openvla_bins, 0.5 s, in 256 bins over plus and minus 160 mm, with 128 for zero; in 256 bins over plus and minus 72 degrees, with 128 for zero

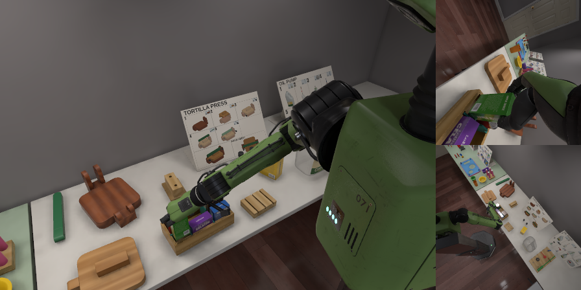R -136 243 970, -26 39 88, -85 35 -40, 50, tips 15 13 124, 24 78 125, 7 78 125, -10 43 56. Base. Camera 1668, -3 -81 -59

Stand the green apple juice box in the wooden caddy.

128 136 134 128 128 129 92 128 128 128 128 128 128 128 128 128 128 128 128 128 128 128
